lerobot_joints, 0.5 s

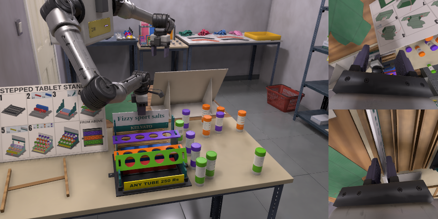R joints 40 26 -89 112 41 -87 58, 308 -50 110, 0 0 -100, 47 -88 0, 17. L joints 58 50 -69 140 74 -102 -13, 331 189 349, 0 0 -100, 99 -13 0, 60. Torso joints 532. Base. Camera 752 -1194 695, -25 87 -42, 96 28 2
{"right_j1.pos": 40.1, "right_j2.pos": 26.2, "right_j3.pos": -88.9, "right_j4.pos": 111.5, "right_j5.pos": 40.7, "right_j6.pos": -87.2, "right_j7.pos": 58.2, "right_grip.pos": 18, "left_j1.pos": 57.8, "left_j2.pos": 50.2, "left_j3.pos": -68.5, "left_j4.pos": 140.0, "left_j5.pos": 73.6, "left_j6.pos": -102.5, "left_j7.pos": -13.1, "left_grip.pos": 64, "t1.pos": 532.0, "forward.pos": 0.0, "left.pos": 0.0, "turn_left.pos": 0.0}

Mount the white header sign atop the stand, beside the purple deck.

{"right_j1.pos": 39.5, "right_j2.pos": 26.0, "right_j3.pos": -89.1, "right_j4.pos": 110.2, "right_j5.pos": 40.0, "right_j6.pos": -86.1, "right_j7.pos": 57.7, "right_grip.pos": 0, "left_j1.pos": 57.8, "left_j2.pos": 50.2, "left_j3.pos": -68.5, "left_j4.pos": 140.0, "left_j5.pos": 73.6, "left_j6.pos": -102.5, "left_j7.pos": -13.1, "left_grip.pos": 64, "t1.pos": 532.0, "forward.pos": 0.0, "left.pos": -0.1, "turn_left.pos": 0.0}
